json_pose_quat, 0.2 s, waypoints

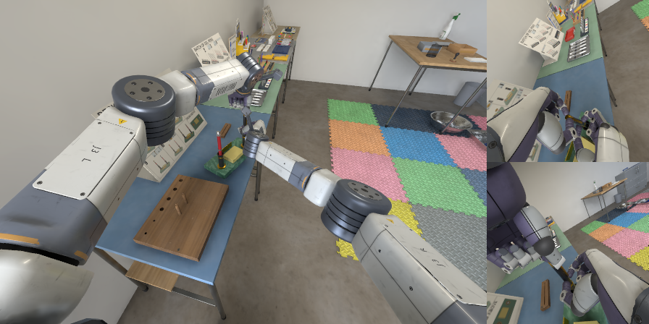R 799 153 896, 57 70 -43, 78 -63 1, 1, tips 18 35 108, 18 57 108, 6 45 63, -10 43 55, -22 42 50. L 795 153 953, -3 -2 -100, -90 -44 4, 0, tips 20 -35 106, 18 -57 108, 7 -44 65, -10 -41 58, -22 -41 53. Head 12 44. Camera 130 16 1349, 71 15 -69, 20 -98 0
{"right": {"position": [0.799, 0.153, 0.896], "rotation": [0.228, -0.763, -0.367, -0.481], "gripper": 0.001, "thumb": [0.018, 0.035, 0.108], "index": [0.018, 0.057, 0.108], "middle": [0.006, 0.045, 0.063], "ring": [-0.010, 0.043, 0.055], "little": [-0.022, 0.042, 0.050]}, "left": {"position": [0.795, 0.153, 0.953], "rotation": [0.017, 0.850, -0.527, -0.008], "gripper": 0.000, "thumb": [0.020, -0.035, 0.106], "index": [0.018, -0.057, 0.108], "middle": [0.007, -0.044, 0.065], "ring": [-0.010, -0.041, 0.058], "little": [-0.022, -0.041, 0.053]}, "head": [0.206, 0.763]}

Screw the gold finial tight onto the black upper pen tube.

{"right": {"position": [0.798, 0.154, 0.896], "rotation": [0.229, -0.763, -0.367, -0.480], "gripper": 0.000, "thumb": [0.022, 0.063, 0.085], "index": [0.025, 0.030, 0.085], "middle": [0.006, 0.045, 0.062], "little": [-0.021, 0.042, 0.051]}, "left": {"position": [0.796, 0.153, 0.952], "rotation": [0.023, 0.792, -0.609, -0.004], "thumb": [0.022, -0.062, 0.087], "index": [0.026, -0.031, 0.086], "middle": [0.007, -0.045, 0.063], "ring": [-0.010, -0.041, 0.057], "little": [-0.022, -0.042, 0.051]}}
